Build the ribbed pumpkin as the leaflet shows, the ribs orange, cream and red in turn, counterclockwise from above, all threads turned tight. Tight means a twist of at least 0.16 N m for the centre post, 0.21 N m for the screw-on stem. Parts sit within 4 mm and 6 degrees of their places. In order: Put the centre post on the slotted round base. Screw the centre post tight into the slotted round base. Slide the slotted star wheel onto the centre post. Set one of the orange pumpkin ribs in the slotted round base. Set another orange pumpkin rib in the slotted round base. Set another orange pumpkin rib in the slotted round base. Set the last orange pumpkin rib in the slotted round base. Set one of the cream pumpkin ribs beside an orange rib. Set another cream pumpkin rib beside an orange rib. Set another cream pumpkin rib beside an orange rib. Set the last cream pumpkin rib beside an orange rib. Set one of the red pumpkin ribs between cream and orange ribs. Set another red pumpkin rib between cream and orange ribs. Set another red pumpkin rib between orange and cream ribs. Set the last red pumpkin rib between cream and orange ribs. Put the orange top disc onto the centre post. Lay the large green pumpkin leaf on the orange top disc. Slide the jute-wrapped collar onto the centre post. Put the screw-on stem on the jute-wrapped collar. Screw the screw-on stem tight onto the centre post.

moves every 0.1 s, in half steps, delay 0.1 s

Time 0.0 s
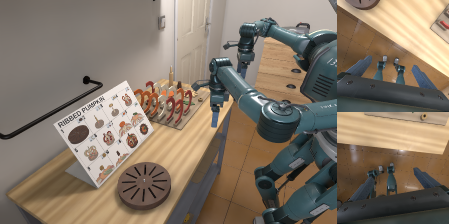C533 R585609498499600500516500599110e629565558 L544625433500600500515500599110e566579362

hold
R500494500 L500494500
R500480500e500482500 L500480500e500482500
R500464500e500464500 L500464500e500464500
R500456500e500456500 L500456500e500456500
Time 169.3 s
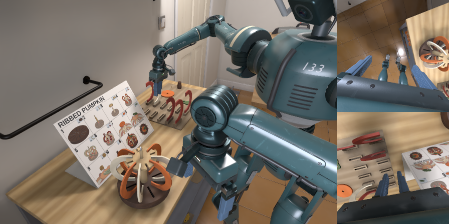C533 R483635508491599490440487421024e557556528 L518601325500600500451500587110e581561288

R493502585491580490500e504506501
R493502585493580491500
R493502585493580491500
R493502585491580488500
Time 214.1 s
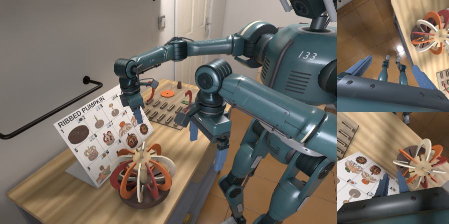C533 R470621427510599506532502405024e508570485 L522601356500600500459500591110e582561314

R551512593502562507500
R559516607502574507500
R562516610500576506500
R562516612499578504500
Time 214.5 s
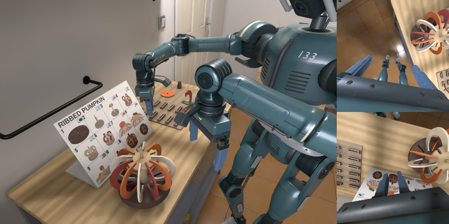C533 R482624448506600502482503402024e516572512 L522601357500600500459500591110e582561314

R562516612499578504500
R563518612499578504500
R563518612497578503500
R562516610496578501500
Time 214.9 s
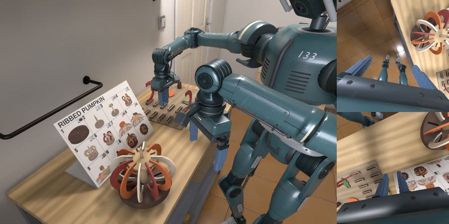C533 R496628472501600497430499428024e535569537 L522601357500600500459500591110e582561314

R560516609496576501500
R560516609494576500500
R562516612494576498500e626448550
R562516612492578497500e628450534
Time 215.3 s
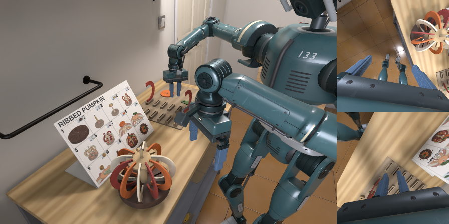C533 R509632496498600492403496478024e562559552 L523601357500600500459500591110e582562314

R560516609492576497500e625454520
R559516607492574497500e618458509
R553514600492568497500e603466499
R540510578492552497500
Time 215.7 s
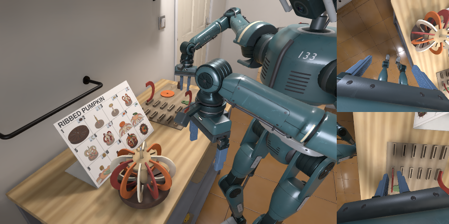C533 R522635519494599488406498533024e587549554 L523600357500600500459500591110e582561314

R527508550495534496500
R511504523499516497500
hold
R500500500
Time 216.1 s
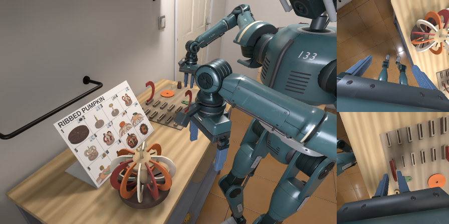C533 R525636526493599487412500547024e593548554 L523601357500600500459500591110e582561314

hold
R500500500500500500500
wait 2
R501520498
R499542497502500501500
R498552499
